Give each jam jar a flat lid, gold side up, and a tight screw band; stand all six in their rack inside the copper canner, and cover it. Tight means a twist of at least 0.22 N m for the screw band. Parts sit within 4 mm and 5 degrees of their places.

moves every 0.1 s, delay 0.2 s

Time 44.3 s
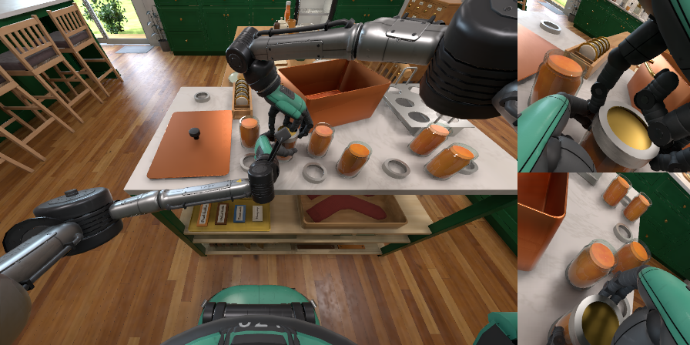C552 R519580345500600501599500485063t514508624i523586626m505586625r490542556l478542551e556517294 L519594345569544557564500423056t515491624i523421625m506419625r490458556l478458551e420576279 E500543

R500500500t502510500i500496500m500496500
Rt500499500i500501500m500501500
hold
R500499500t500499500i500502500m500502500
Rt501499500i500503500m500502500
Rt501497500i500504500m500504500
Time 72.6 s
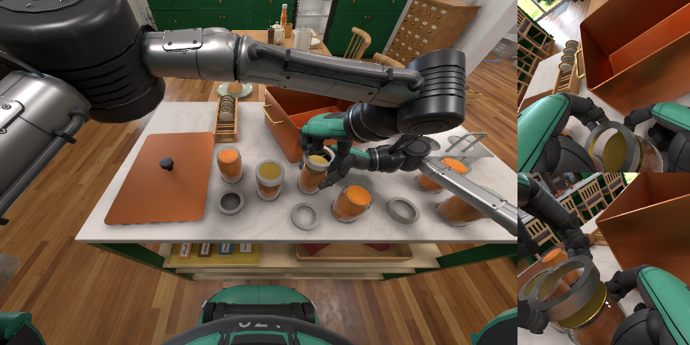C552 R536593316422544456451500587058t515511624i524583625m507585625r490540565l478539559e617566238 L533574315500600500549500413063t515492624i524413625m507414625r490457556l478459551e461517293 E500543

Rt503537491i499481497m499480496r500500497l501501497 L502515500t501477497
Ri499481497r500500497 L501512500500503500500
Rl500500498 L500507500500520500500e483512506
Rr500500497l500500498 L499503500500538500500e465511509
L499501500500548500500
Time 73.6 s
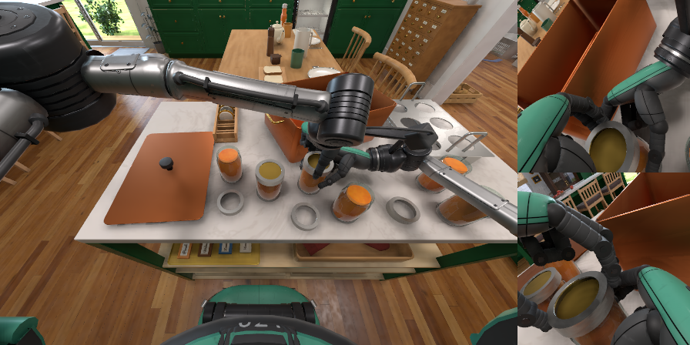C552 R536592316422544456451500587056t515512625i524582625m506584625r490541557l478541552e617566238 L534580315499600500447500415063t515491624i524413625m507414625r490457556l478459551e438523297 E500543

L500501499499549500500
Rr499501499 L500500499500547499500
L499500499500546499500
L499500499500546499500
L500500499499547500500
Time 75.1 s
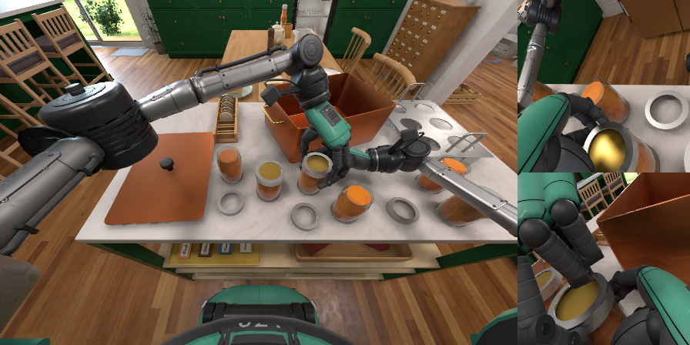C552 R535593316422544456451500587056t515512625i524582625m506584625r490542556l478542551e617566238 L534581315500600500431501572063t513492624i524414625m506414625r490457556l478459551e447540297 E500543

L499499500t500501500
Lt500501500i500498500m500498500
Lt501501500i500498500m500498500
Lt501502500i500496500m500497500
L500500500500487500500t502508500i500494500m500493500r500501502l501502502
L500500500500468500500t502506500i500496500m500495500r500502506l500502505e469496500
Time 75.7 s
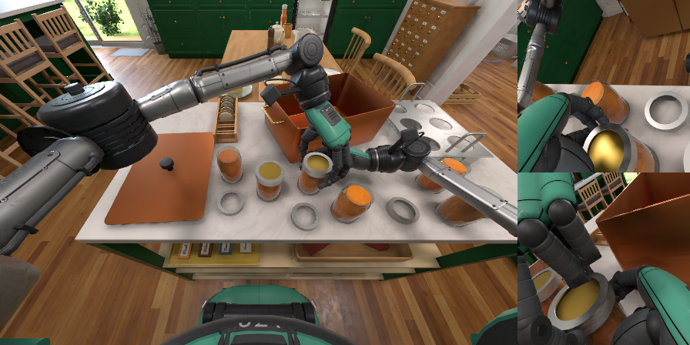C552 R536593316422544456451500587056t515512625i524582625m506584625r490542556l478542551e617566238 L534581315500600500429500571071t513495624i524409625m506410625r490457556l478459551e446540297 E500543

L499500500500454500500m500498500r500501504
L499499500500450500500r500501507
L500499500500451500500l500499503e470478496
L501499500500453499500r500501504
L500500499500454499500r500500502l500500502
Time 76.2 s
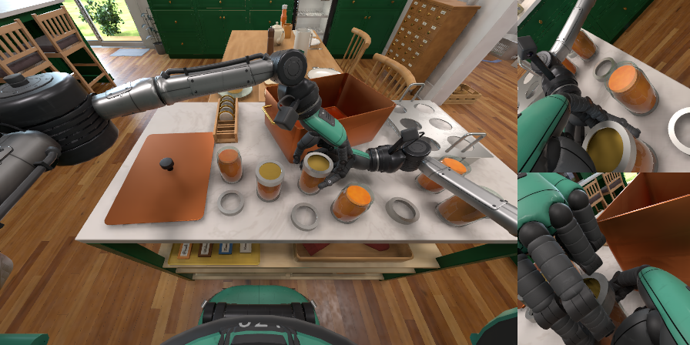C552 R536593316422544456451500587056t515512625i524581625m506584625r490542556l478542551e617566238 L534581315499600500400499506079t515500624i524406625m506406625r490460564l478461556e430534296 E500543

L500500499499454499500e498488499
L500500499499454500500l501500501
L500500500500452500500l501500501
L500499500500450501500
L501499500500449501500l500501501
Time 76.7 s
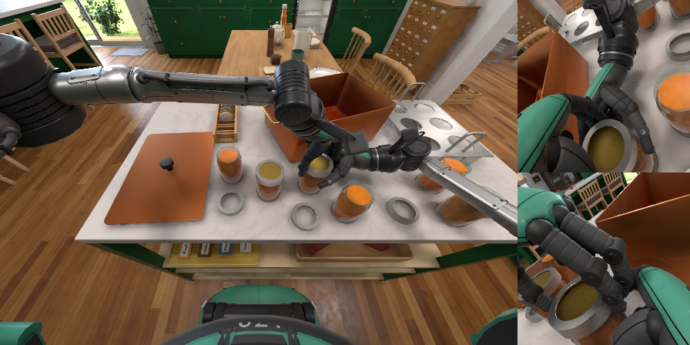C552 R536592316422544456451500587056t515512625i524581625m506584625r490542556l478542551e617566238 L534581315500600499434499424079t515500624i524406625m506406625r490460566l479460559e430526296 E500543

Rt501537491m500481496 L501500500500449501500
L500500500500449501500e544495500
L500500500500449501500t500494500i500505500m500504500
L500500500500450501500t500493500i500506500m500505500
L500500498499456501500t500493500m500505500
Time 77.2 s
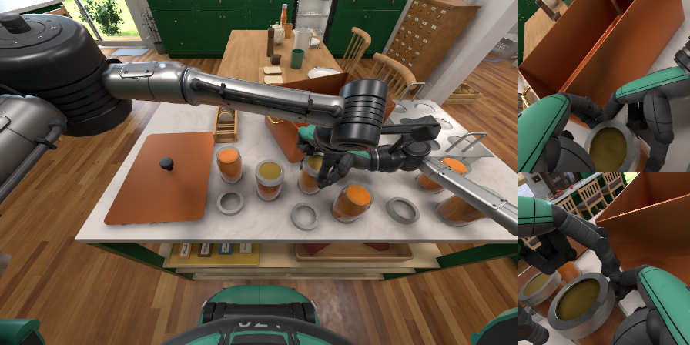C552 R536593316422544456451500587056t515512625i524582625m506584625r490542556l478542551e617566239 L534581315502600499519499402074t515497624i524409625m506408625r490460566l479461559e450524297 E500543

L500500498499473502500t500498500i500506500m500505500
Li500506500m500505500
Li500501500m500505500
L499500499500500500500t501497501i500501500m500501500
Lt501482500i499508500m500506499r500500498l500500499
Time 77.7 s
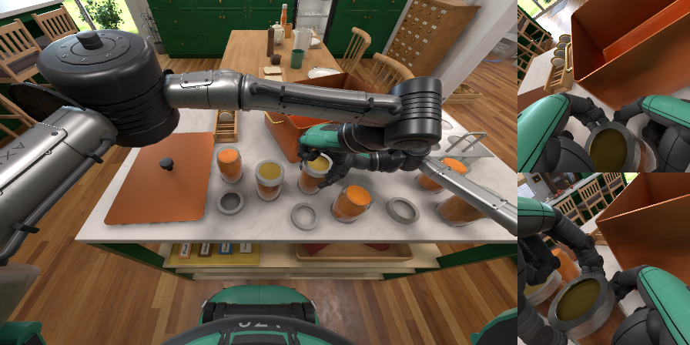C552 R536593316422544456451500587056t515512625i524581625m506584625r490542556l478542551e617566238 L534581315501600499549499413066t515495624i524414625m506415626r490460566l479461559e461527295 E500543

Lt502468496i498515499m500513497r500500497l501500497
Lt502464494i498519499m500516497
Lt502469495i498517499m500515497r500500497l501499497
L499500500500506500500t502472496i499516499m500514498r500500497l501499497e494496501
L500500500500524500500t502473496m499513498
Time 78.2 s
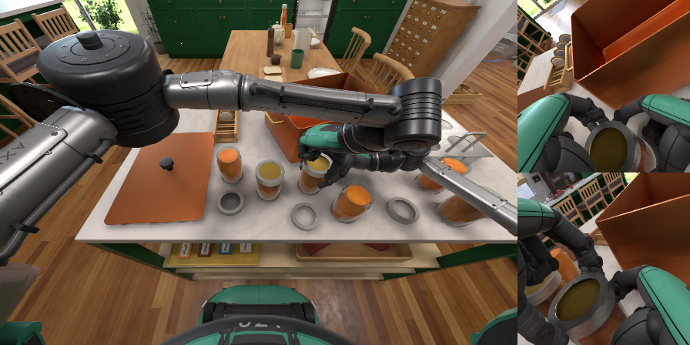C552 R536593316422544456451500587056t515512625i524582625m506584625r490542556l478542551e617566239 L534581315501600499549499413062t515491625i524414625m506415625r490460562l479461556e461527295 E500543

L500500500500541500500t501474497i499515499r500500497l500500498
L499500500500549500500t501475497m500512498l500500498e458493504
L499501500500550500500t501476497i499514499r500499497l500500498
L500500499500550499500m500511498l500499498
L500501499500550499500t501477497e458507499
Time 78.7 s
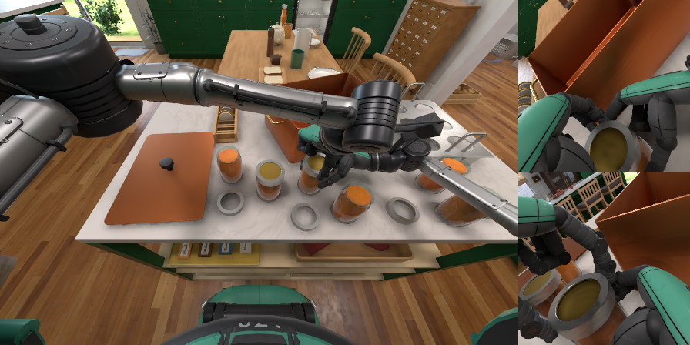C552 R536593316422544456451500587056t515512625i524581625m506584625r490542556l478542551e617566238 L534582315500600499485499401062t515492625i524414625m506415625r491460558l479460553e445524297 E500543

L500501499500551499500r499499499
L500500499500550499500r499499499l500499499
L500500499500549499500e479510497
L500500499500548499500r500499499
L500500499499547499500
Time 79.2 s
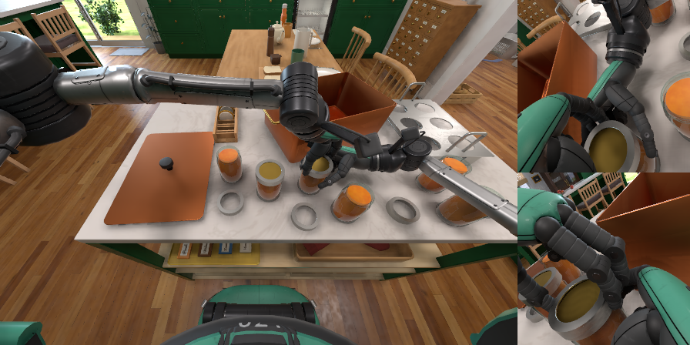C552 R536592315422544456451500587056t515512625i524581625m507584625r490542556l478542551e617566238 L534581315499600500413499450062t514491624i524414625m506414625r490458557l478459551e428528296 E500543

L500500499499546500500
L500500499500548500500
L500500499500550500500
L500500499499550500500e538512503
L500500499499548500500
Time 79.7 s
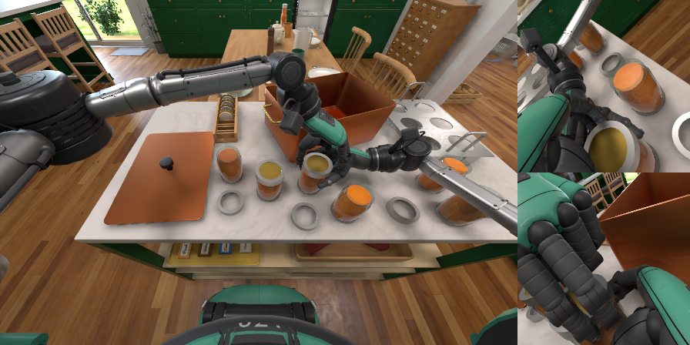C552 R535592315422544456451500587056t515512625i524581625m507584625r490542556l478542551e617566238 L534581315500600501409499541062t514491624i524414625m506414625r490458556l478458551e434539297 E500543

L500500499500533499500
hold
hold
hold
Lt503482499i499510500m500509499
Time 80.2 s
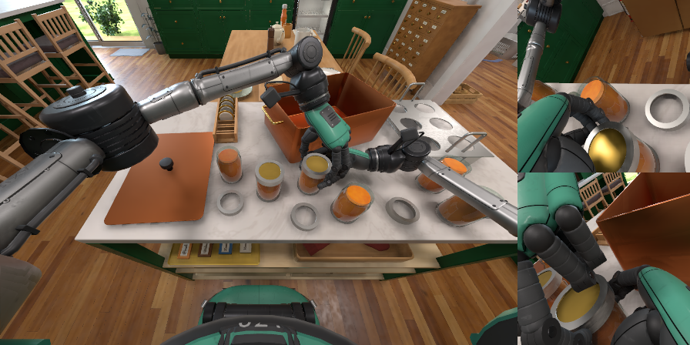C552 R535592315422544456451500587056t515512625i524581625m507584625r490542556l478542551e617566238 L534582315501600500430500572062t513492624i524414625m506415625r490458556l478458551e446541297 E500543

L500499500t501493500i500504500m500503500
Lt500501500i500499500m500499500
Lt500501500i500499500m500499500
Lt500502500i500498500m500498500
L499499500500497500500t501502500i500498500m500498500
